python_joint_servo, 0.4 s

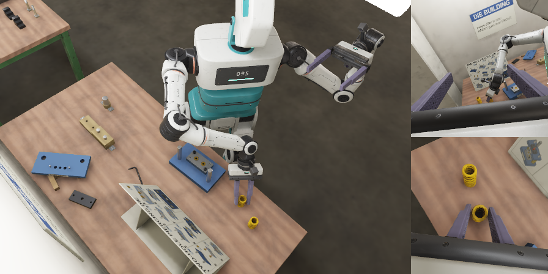R joints 94 11 -116 99 -124 71 107, 524 -27 43, 53 -6 -85, -10 -99 0, 40. L joints 29 53 52 130 -53 92 -8, 282 251 491, 51 -85 -15, -85 -47 -22, 128. Torso joints 404. Base. Camera 964 -344 1283, -52 15 -84, 16 98 7
right.servo_j([1.638, 0.193, -2.018, 1.736, -2.168, 1.234, 1.861])
right.gripper.move(0.040)
left.servo_j([0.513, 0.918, 0.900, 2.274, -0.922, 1.598, -0.136])
left.gripper.move(0.128)
torso.move(0.404)
base.move(0.000, 0.000, 0.000)

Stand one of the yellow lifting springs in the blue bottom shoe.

right.servo_j([1.650, 0.197, -2.008, 1.745, -2.156, 1.242, 1.855])
right.gripper.move(0.000)
left.servo_j([0.513, 0.918, 0.901, 2.274, -0.922, 1.598, -0.136])
